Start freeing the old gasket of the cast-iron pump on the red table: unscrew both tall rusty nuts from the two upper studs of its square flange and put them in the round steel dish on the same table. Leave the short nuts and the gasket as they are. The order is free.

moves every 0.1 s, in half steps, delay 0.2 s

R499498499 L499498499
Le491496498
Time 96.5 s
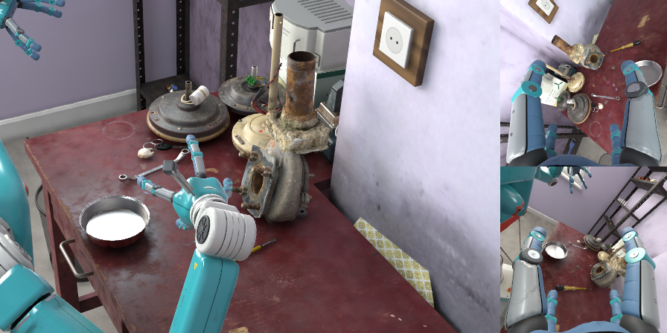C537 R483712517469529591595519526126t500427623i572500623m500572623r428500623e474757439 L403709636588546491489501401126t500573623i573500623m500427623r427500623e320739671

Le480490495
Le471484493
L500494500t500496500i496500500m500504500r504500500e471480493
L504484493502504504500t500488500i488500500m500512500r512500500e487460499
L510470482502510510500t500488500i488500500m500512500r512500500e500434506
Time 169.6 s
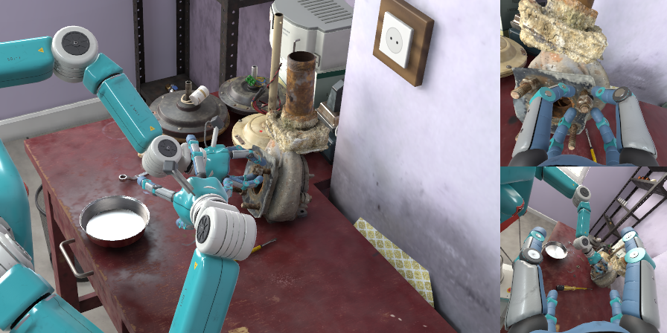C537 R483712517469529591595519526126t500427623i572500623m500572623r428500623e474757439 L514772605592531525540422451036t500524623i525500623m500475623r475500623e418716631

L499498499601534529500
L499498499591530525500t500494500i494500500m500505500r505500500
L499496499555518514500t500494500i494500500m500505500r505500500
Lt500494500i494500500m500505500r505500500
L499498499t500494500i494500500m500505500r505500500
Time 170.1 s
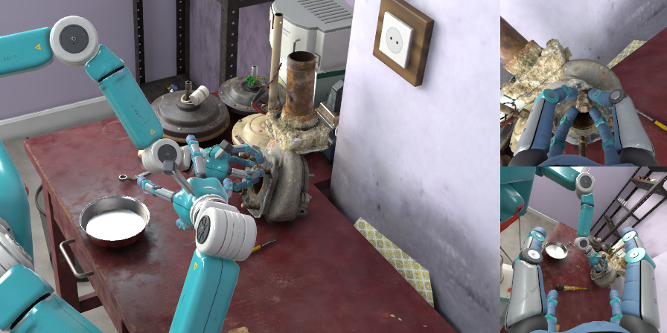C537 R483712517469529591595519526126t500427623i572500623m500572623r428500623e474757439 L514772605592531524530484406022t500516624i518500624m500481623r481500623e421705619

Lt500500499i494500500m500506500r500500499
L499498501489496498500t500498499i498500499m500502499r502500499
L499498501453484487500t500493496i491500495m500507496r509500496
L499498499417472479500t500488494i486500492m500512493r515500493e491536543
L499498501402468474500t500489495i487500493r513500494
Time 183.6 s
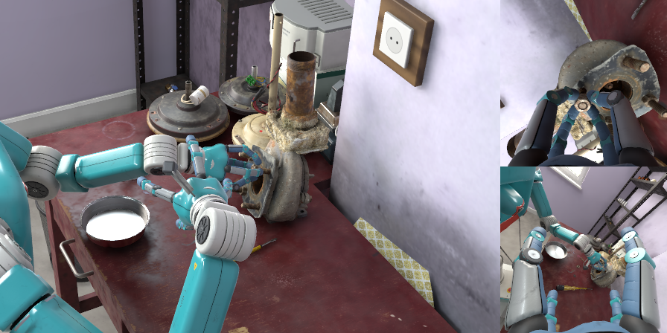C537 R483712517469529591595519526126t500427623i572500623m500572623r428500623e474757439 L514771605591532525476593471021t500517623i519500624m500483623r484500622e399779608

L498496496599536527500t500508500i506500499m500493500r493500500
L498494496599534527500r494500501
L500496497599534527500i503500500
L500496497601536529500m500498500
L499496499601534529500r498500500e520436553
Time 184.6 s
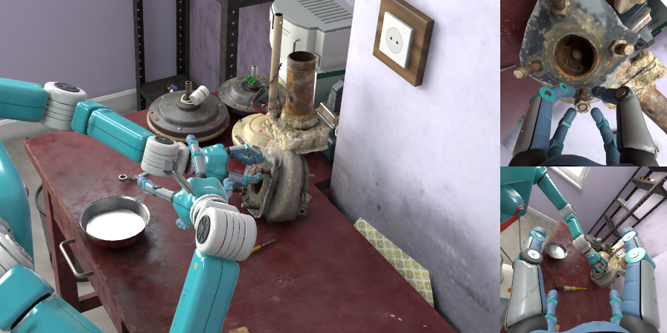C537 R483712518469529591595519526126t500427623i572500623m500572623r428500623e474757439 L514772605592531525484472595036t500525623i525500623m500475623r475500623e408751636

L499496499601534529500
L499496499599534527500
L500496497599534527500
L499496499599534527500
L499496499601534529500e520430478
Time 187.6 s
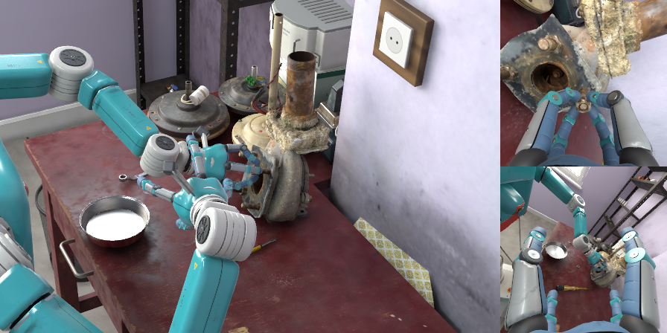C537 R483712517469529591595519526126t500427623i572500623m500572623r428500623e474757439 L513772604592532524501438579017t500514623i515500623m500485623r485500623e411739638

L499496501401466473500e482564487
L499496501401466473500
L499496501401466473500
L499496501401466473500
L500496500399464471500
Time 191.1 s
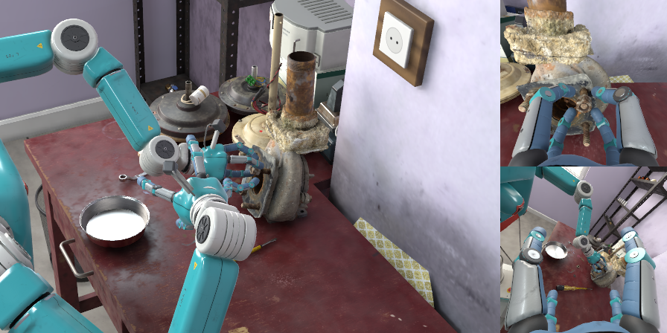C537 R483712518469529591595519526126t500427623i572500623m500572623r428500623e474757439 L513772605592531525539443428035t500524623i525500623m500476623r476500623e419711628

L499496499573524520500t500496500r505500500
L499496499532510510500t500496500i495500500m500505500r505500500
Lt500496500i495500500m500505500r505500500
Lt500496500i495500500m500505500r505500500
Lt500496500i495500500m500505500r501500500
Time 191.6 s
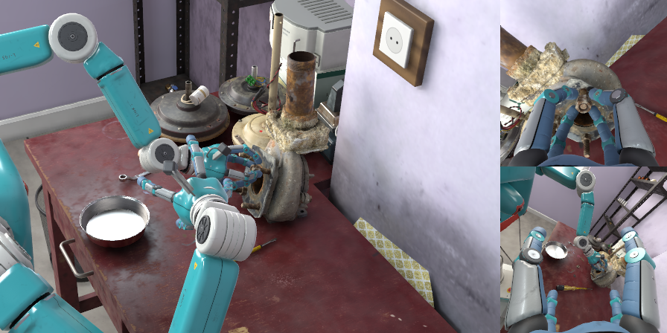C537 R483712518469529591595519526126t500427623i572500623m500572623r428500623e474757439 L513772605592532524531484406022t500518623i518500623m500483623r482500623e420703619

L499498499493498496500t500496500i500500499m500501499
L499498499457486488500t500499500i498500499m500503499r503500499
L500498500418472477500t500496498i492500496m500509496r510500496
L499498501401468473500t500493496i486500494m500515493r514500494
L499496501399466471500t500492495i486500493m500516492e485552546
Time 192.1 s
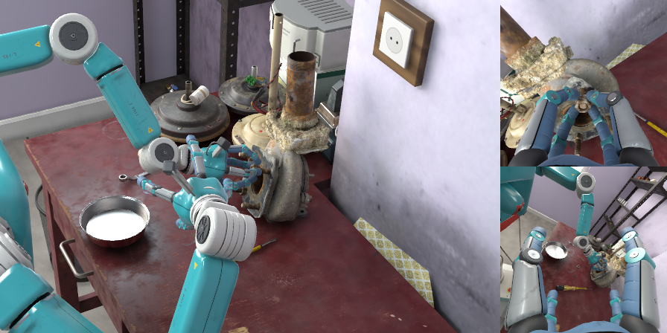C537 R483712518469529591595519526126t500427623i572500623m500572623r428500623e474757439 L513772604592532525539444427017t500515623i516500623m500484624r484500623e419708625

L499496501401466473500t500491495i486500493r514500493
L499496501401468473500i486500493m500516492r515500493
L499496501399468471500
L499496501399466471500t500491495i485500493m500517491r515500492
L499498501401466473500t500490495r516500492
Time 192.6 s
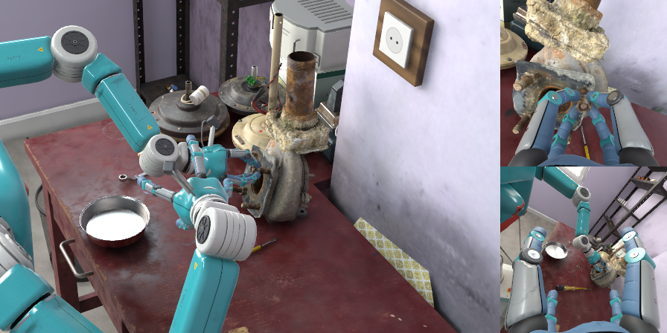C537 R483712518469529591595519526126t500427623i572500623m500572623r428500623e474757439 L513772604592532524528406518016t500515622i515500623m500485623r484500623e415725636

L499498501401466473500i484500492m500518490r516500491
L499498501401466473500
L499498501401466473500e480568498
L497498500399466471500
L499496501399466471500
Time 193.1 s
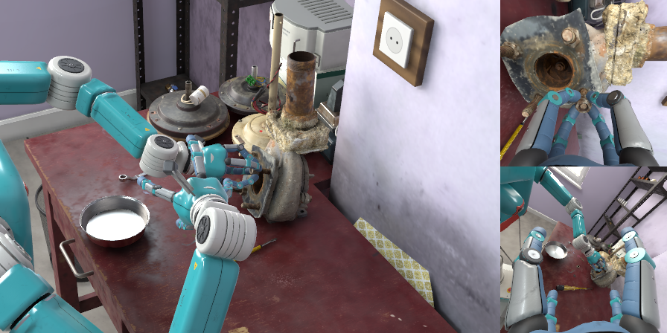C537 R483712517469529591595519526126t500427623i572500623m500572623r428500623e474757439 L513772604592532524493452588016t500514622i515500623m500485623r485500623e410744638

L499496501401466473500
L497496500401466473500
L499496501401466473500e481560464
L500496500399466471500
L499496499402466471500
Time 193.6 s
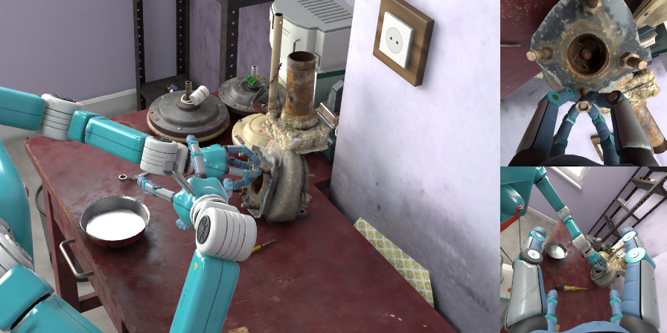C537 R483712517469529591595519526126t500427623i572500623m500572623r428500623e474757439 L513771604592532524461555574016t500514622i515500623m500485623r485500623e404763630

L499496499399466471500
L499496499401466473500
L499496499401466473500t500492496i488500494m501514493r512500494e487538434
L499496499399466471500t500497499i496500498m500505498r504500498
L499496499414470476500t500501500i501500500m500499500r499500500
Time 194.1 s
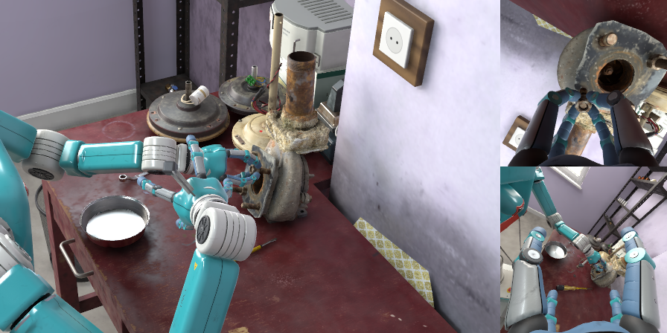C537 R483712517469529591595519526126t500427623i572500623m500572623r428500623e474757439 L513771604592532524472594482016t500515623i516500623m500485623r485500623e400777614

L499496499486494495500t500502500i502500500m500498500r498500500
L501496499562522515500t500503500i502500500m500497500r496500500
L501496499595534526500t500504500i503500500m500496500r495500500e512468576
L500496497602534527500t500507500i506500499m500492499r493500500
L498494496600534526500
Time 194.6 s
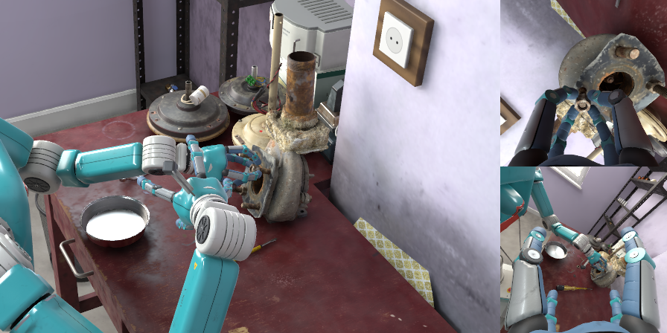C537 R483712518469529591595519526126t500427623i572500623m500572623r428500623e474757439 L513771605592532525468595498024t500518623i520500624m500481624r481500623e400776615

L497494497599534527500i504500500m500496500
L499494499599534527500t500502500r498500500e519440560
L499496499599534527500
L499496499599534527500
L499496499601534529500
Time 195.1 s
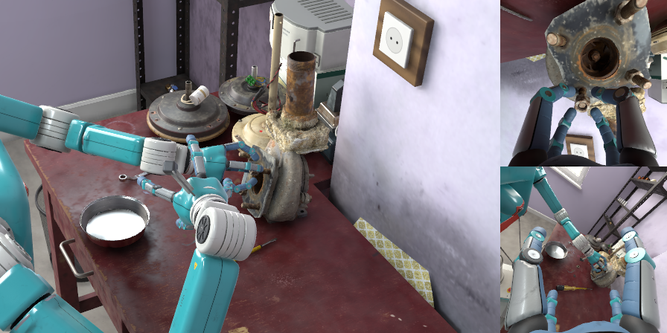C537 R483712518469529591595519526126t500427623i572500623m500572623r428500623e474757439 L513771604592531525463542583036t500524623i525500623m500475623r476500623e404762632

L500496500601534529500
L500496500599534527500
L499496499599534527500e522424514
L498496496599532527500
L499496499599532527500
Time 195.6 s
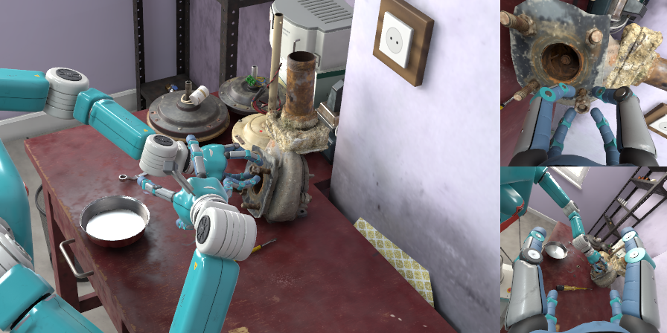C537 R483712518469529591595519526126t500427623i572500623m500572623r428500623e474757439 L513771604592531524496447585036t500525623i525500623m500475623r476500623e410743638

L499498499599534527500
L499498499599534527500
L499496499601532529500e520428478
L498496496602534527500
L498498496599534527500
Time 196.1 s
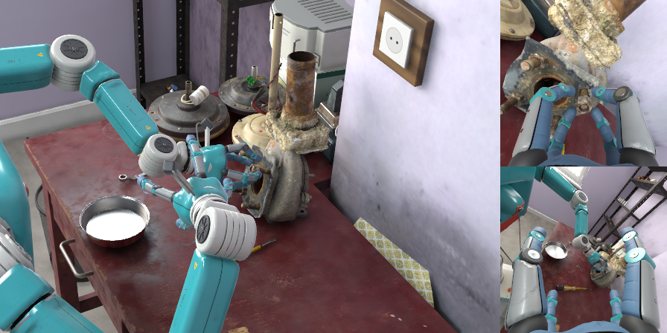C537 R483712518469529591595519526126t500427623i572500623m500572623r428500623e474757439 L513772605592531525534406492036t500525623i525500623m500475623r476500623e415723636

L499498499599532527500
L499496499602532527500t500496501i495500500m500505500r503500501e514438448
L498498496602534527500r504500501
L498498496593530525500t500495500i494500500m500506500r505500500
L497498500558518517500t500494500i494500500m500506500r506500500
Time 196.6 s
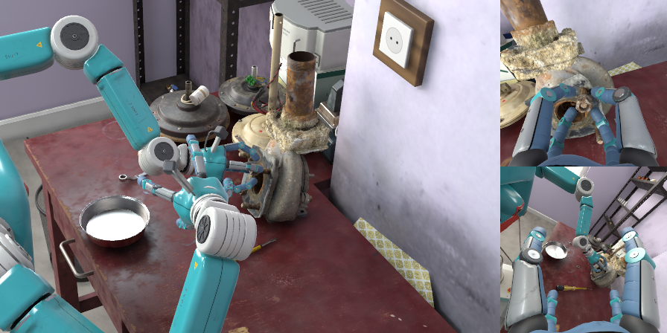C537 R483712517469529591595519526126t500427623i572500623m500572623r428500623e474757439 L513772604592531524536458417030t500522624i522500623m500478623r477500624e420707624

L499496501519506506500t500494500i494500500m500506500r506500500
Lt500494500i494500500m500506500r506500500
Lt500499499i494500499m500501499r506500499
L499498499491498498500t500497498i498500499m500504498r502500499
L499498499457486488500t500492496i492500496m500511495r508500496
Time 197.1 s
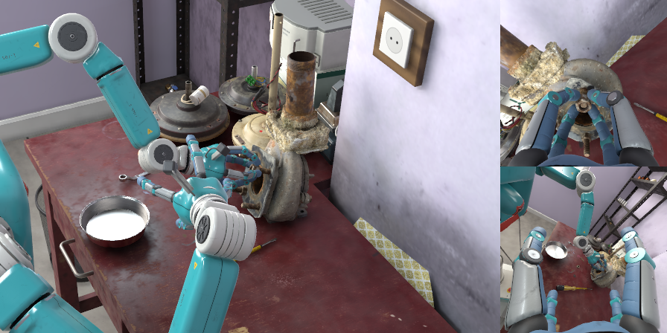C537 R483712517469529591595519526126t500427623i572500623m500572623r428500623e474757439 L513772605592531525531483406022t500517624i515500624m500482624r484500624e420703619

L499496499420474479500t500488494i486500492m500517492r514500492
L500496500402468474500t500486494i482500490m500520490r517500491
L499494501400466474500
L499494501399466471500t500488494e485556540
L499496501399466471500m500518490
